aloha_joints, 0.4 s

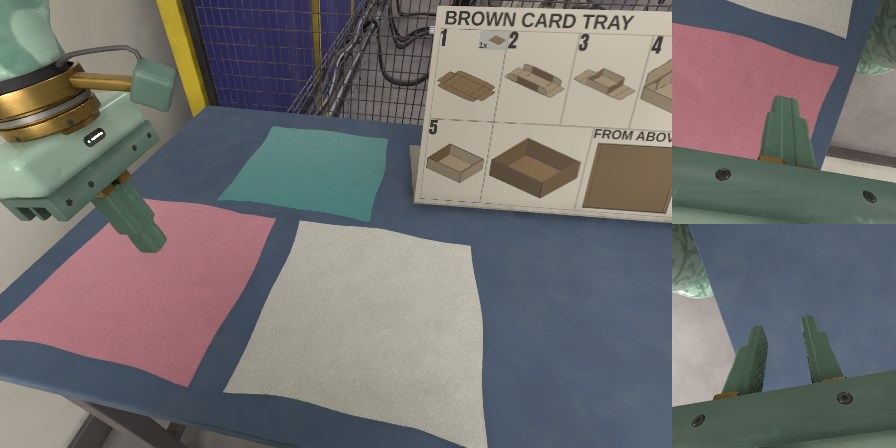R joints 152 66 -110 127 -93 103 -63, 436 -242 145, 1 18 -98, 100 1 1, 31. L joints 151 66 -108 129 -94 104 -61, 432 241 144, 1 -18 -98, -100 -1 -1, 0. Torso joints 124. Base. Head 12 44. Camera 254 17 376, 70 15 -70, 21 -98 0
[2.635, 1.149, -1.886, 2.243, -1.639, 1.812, -1.065, 0.00, 2.653, 1.143, -1.911, 2.223, -1.629, 1.806, -1.099, 0.28, 0.124, 0.000, 0.000, 0.000, 0.211, 0.769]

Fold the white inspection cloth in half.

[2.508, 0.956, -1.881, 2.202, -1.680, 1.678, -0.894, 0.42, 2.509, 0.915, -1.885, 2.187, -1.658, 1.649, -0.880, 0.42, 0.124, 0.000, 0.000, 0.000, 0.210, 0.769]
